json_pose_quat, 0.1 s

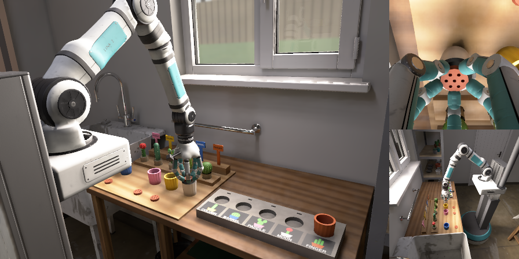R 521 0 857, 0 0 -100, 81 58 0, 31, tips 0 -23 147, 23 -8 146, 14 19 146, -14 19 146, -22 -7 146. Base. Camera -286 -651 1383, 76 57 -31, 58 -81 -7
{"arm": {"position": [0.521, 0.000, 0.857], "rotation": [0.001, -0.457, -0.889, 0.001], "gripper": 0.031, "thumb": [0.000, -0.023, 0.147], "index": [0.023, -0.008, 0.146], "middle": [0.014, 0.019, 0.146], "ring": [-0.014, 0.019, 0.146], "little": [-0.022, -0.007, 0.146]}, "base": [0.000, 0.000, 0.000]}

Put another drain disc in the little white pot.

{"arm": {"position": [0.524, 0.000, 0.851], "rotation": [-0.001, -0.457, -0.889, 0.000], "gripper": 0.017, "thumb": [0.000, -0.018, 0.145], "index": [0.015, -0.006, 0.143], "middle": [0.010, 0.013, 0.143], "ring": [-0.009, 0.013, 0.143], "little": [-0.015, -0.005, 0.143]}}
